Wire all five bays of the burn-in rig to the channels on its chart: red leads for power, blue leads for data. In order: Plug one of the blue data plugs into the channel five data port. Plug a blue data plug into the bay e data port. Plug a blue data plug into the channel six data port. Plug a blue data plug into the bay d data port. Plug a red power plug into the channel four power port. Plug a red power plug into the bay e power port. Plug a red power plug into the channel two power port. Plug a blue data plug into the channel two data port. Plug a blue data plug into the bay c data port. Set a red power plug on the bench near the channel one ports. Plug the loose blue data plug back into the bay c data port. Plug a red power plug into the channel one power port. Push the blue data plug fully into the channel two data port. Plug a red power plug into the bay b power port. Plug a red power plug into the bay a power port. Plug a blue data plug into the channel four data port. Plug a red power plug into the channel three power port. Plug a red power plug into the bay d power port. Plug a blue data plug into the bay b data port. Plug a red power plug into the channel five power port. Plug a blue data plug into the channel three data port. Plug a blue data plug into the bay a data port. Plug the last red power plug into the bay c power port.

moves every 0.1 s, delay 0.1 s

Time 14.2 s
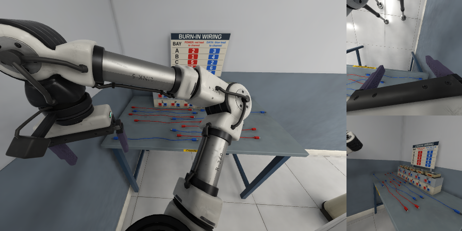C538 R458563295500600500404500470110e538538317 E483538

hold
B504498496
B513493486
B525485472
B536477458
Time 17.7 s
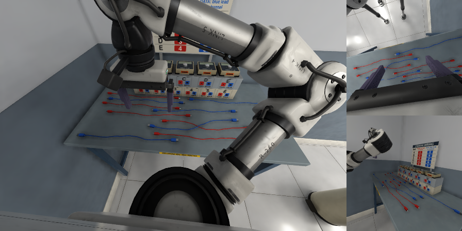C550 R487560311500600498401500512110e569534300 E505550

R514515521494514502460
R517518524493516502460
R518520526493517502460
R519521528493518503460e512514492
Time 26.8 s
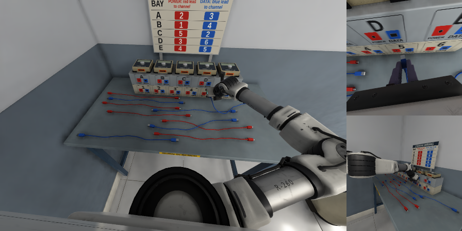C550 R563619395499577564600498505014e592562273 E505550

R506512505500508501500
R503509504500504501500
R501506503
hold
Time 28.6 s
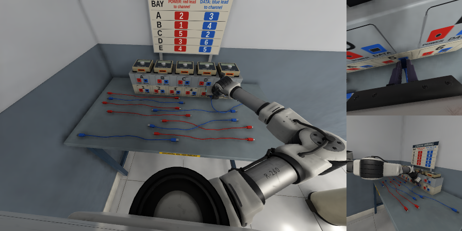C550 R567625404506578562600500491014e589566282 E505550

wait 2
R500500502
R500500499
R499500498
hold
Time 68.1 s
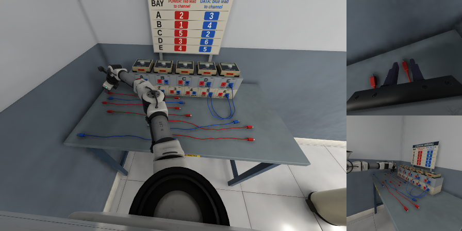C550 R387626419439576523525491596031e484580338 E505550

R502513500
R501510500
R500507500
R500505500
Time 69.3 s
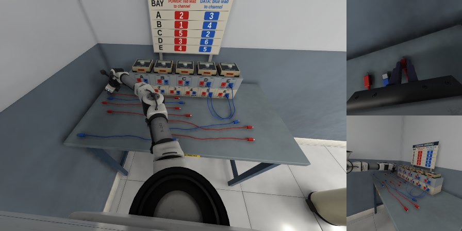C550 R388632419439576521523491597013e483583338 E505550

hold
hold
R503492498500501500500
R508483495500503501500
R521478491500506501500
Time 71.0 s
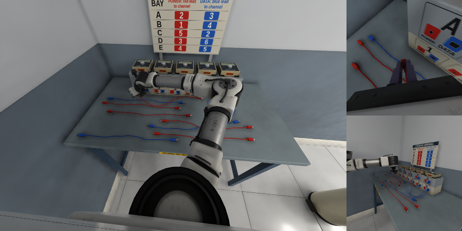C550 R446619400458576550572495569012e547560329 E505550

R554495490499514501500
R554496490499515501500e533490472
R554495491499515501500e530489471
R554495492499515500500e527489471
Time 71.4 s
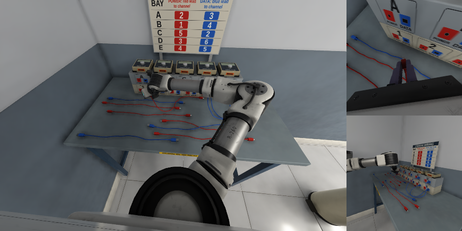C550 R469617395468576557585497552012e562557318 E505550

R554495493499514500500
R554495493499514500500
R555496494499515501500
R555496495500515501500
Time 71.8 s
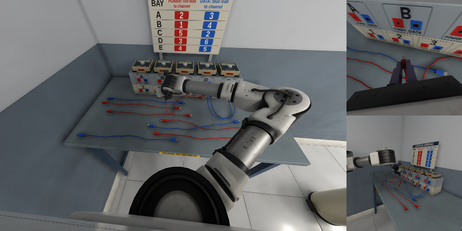C550 R492615392480577561594497534012e573553305 E505550

R555496497500515501500e518495470
R555496499500515500500e515494472
R554499502500515500500e512496476
R547509510500515501500
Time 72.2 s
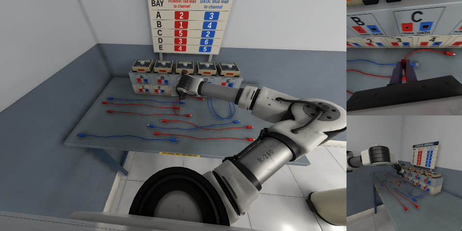C550 R514613391493576564599499513012e582552293 E505550

R537519517500515501500
R522525521499511500500
R509524521500507500500
R501518515500504500500
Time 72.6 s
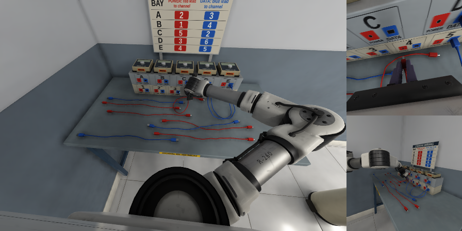C550 R528621398504577564600500495012e583556292 E505550

R500511509
R500505504
R500502502
hold
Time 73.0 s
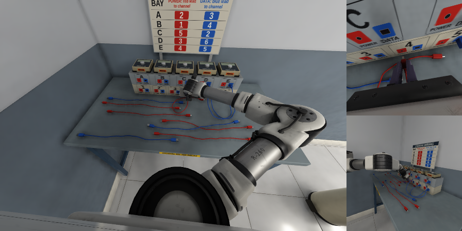C550 R528625401505577564600500492012e581560296 E505550

hold
hold
R500500505
R500500511
R500500513
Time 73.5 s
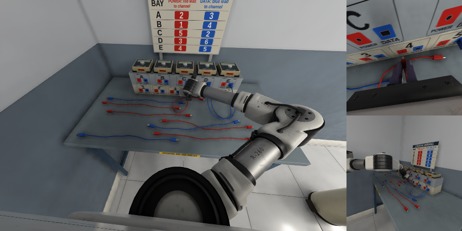C550 R528625403505577564600500492012e581560297 E505550

R501500511
R501500509
R501500509
R500502510501500500500
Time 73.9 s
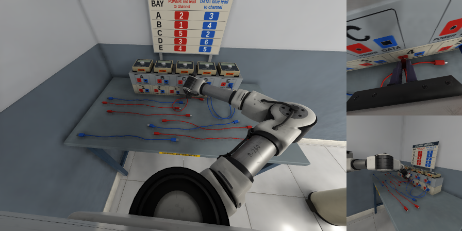C550 R528625407505577564600500492012e579561300 E505550

R500502510
hold
hold
R500502503
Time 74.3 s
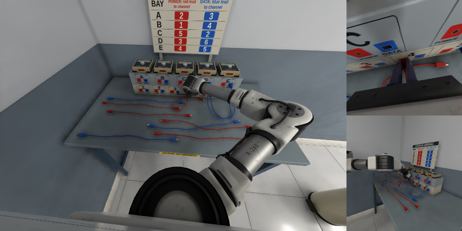C550 R528625408506577563600500491012e579561301 E505550

R499502500
R499502499
hold
hold
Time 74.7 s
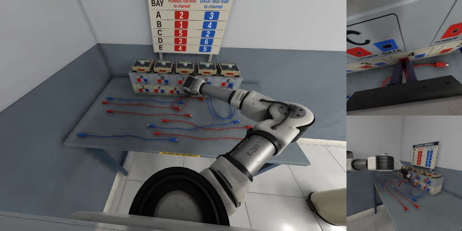C550 R528625408506576565600500491012e579561300 E505550

R499501499499500500516
hold
hold
hold
hold
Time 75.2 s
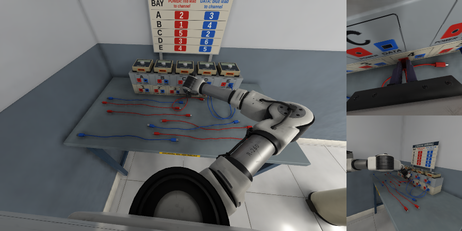C550 R528625408506576564600499491014e579561300 E505550

hold
hold
hold
R500496498
R500488493501501500500e502489494
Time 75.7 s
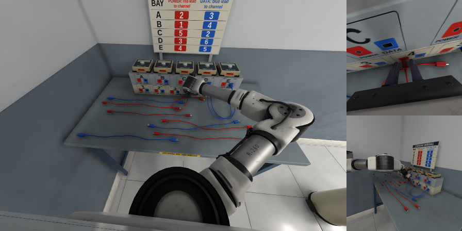C550 R528625407506577564600499492028e579561300 E505550

R499478485501503500500
R498470478501506500500
R497472478500510500500
R497480482500514500500
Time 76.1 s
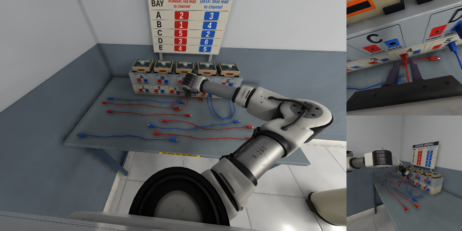C550 R528616400510576565599500485028e580556297 E505550

R496490488500517500500
R495498493499518500500
R495502497499519500500
R496505499500519500500
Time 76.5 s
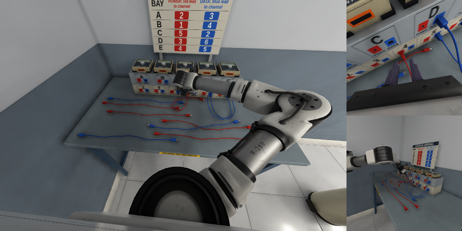C550 R526612396525576560593500462028e577551299 E505550

R496506499500518499500
R496505498500518499500e481499522
R495505498500518500500e481499521
R496505498500518500500
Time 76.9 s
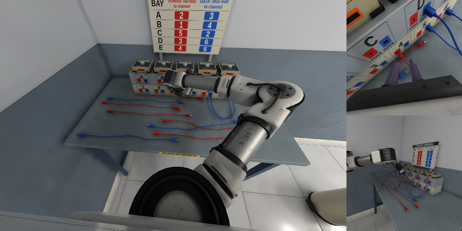C550 R524614395540576551579499439028e570551309 E505550

R496506498499518500500
R496505499500519500500
R496505499500519500500
R496506498500518500500
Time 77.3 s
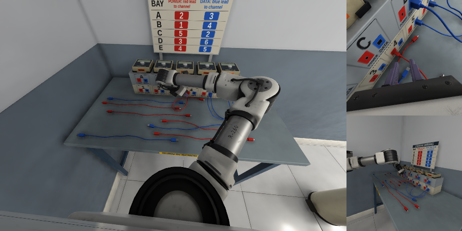C550 R523616395552576539560499420028e562553317 E505550

R496506498500518500500
R495506499500518500500e480504515
R495505499500518500500e478497514
R496504499500518500500e479496512
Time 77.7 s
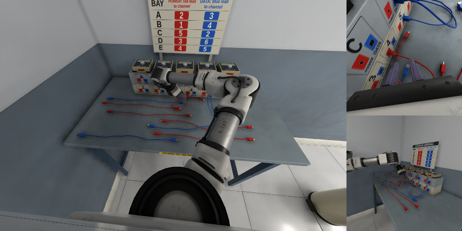C550 R521619394560576524537499407028e555555324 E505550

R496504498500518500500e480498511
R496506498500518500500e479498511
R495506499500518500500e478495510
R496506499500518501500e478495510
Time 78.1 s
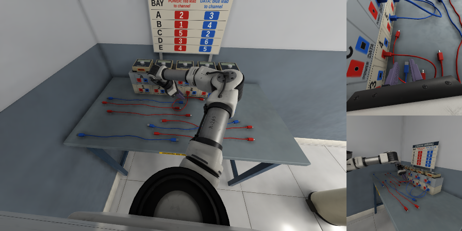C550 R519621393565576507512499401028e546554329 E505550

R496508499500517501500e482500508
R497510499500514500500e485504507
R498511499500510500500e488502505
R499509499500506500500e491499503
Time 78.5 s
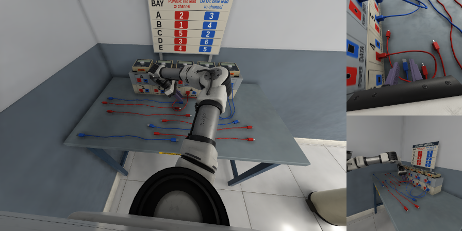C550 R518624393564576492489499401028e538554332 E505550

R499506500500503500500e494497501
Re498499500
R500501500
hold
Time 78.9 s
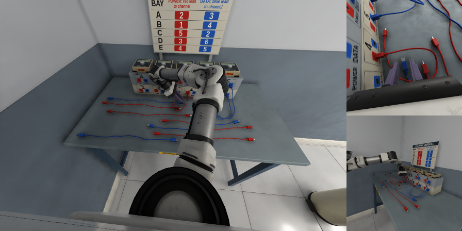C550 R517627393564576490485499401028e535553333 E505550

hold
hold
R500506501500497500500
R501511501500494500500
R501513500500495500500
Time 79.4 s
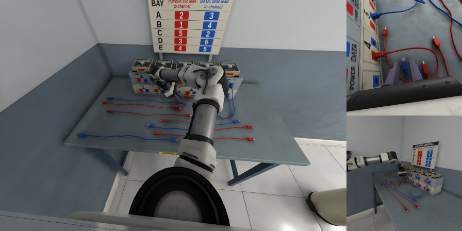C550 R517628393564576491488499401028e535554333 E505550

R500511500
R500508500
R500505500
hold
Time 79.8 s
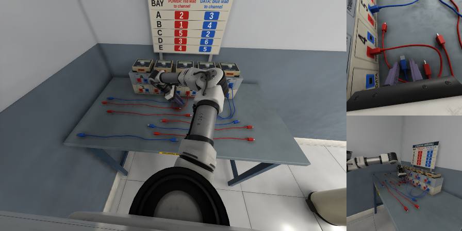C550 R518632393565576494491499400028e536555333 E505550

hold
R500501500500500500472
hold
hold
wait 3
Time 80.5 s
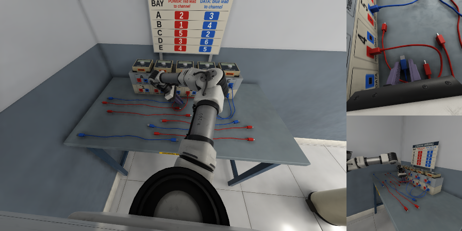C550 R518632393565576494491499400016e536556334 E505550

hold
hold
R499491499500498500500
R497481499500495500500
R494476499500491499500
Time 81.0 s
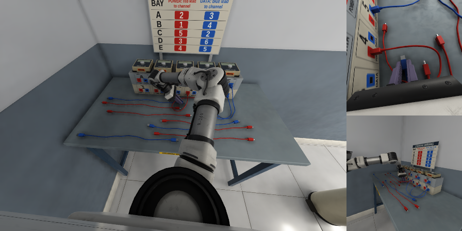C550 R517630393565576495493499400014e536555333 E505550

R491479500500487499500
R487484502500484500500
R486489504500483500500
R486492504500482500500
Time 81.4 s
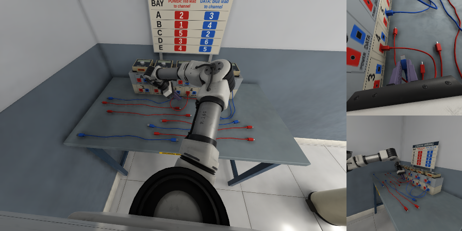C550 R513622393565576508513500401014e537548331 E505550

R486495504500482500500
R486496504500482500500
R486497504500482500500e509500496
R486497504500481500500e512506497
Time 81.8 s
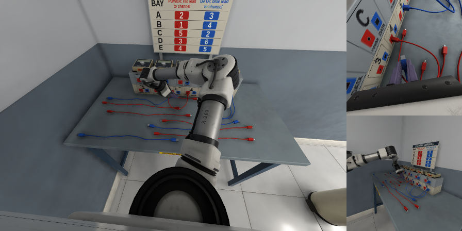C550 R507620395561576524538499407014e538544329 E505550

R487497504500481500500e512504496
R486498504500482500500e508499496
R486498504500482500500e510503496
R486499504500482500500e513509497
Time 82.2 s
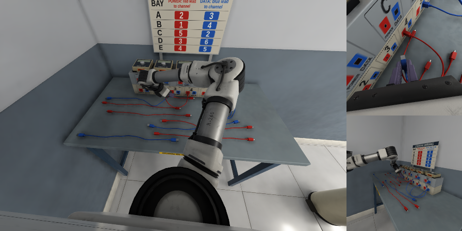C550 R501619397552576539561499421014e542545327 E505550

R487499504500482500500e513507496
R486499504501482500500
R486500504501482500500
R486501504500482500500
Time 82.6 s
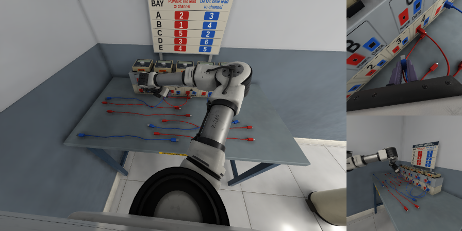C550 R496619398540575552580499439014e547547326 E505550

R487501504500481500500
R486502504500481500500
R486503504500482500500
R486505504500482500500
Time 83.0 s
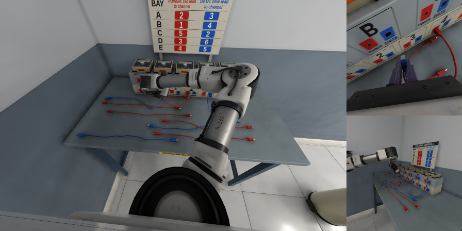C550 R490619400525575561593499463014e550547324 E505550

R487506505500482501500
R490509507500485501500
R492511508500488500500
R495511507500492500500
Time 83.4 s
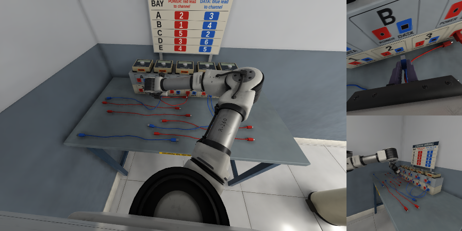C550 R485622402510576565599500485014e553549322 E505550

R498508505500495500500
R500505503
hold
hold
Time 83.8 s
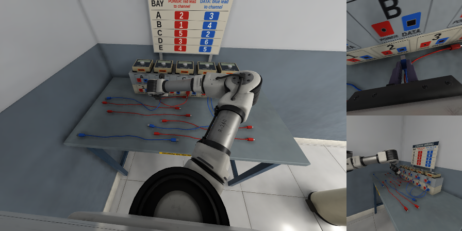C550 R484626404506576565600500492014e554552323 E505550

hold
R500501507
R501502514
R501502514
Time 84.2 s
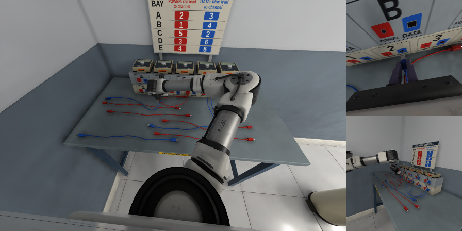C550 R484626406506576565600499491014e554552323 E505550

R501501511
R501500510
R502500512
R501501514
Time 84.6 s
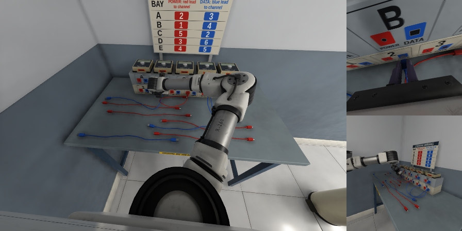C550 R485626410506576565600499491014e552554325 E505550

R501502511e497501502
R501502510e497501502
Re498500501
hold
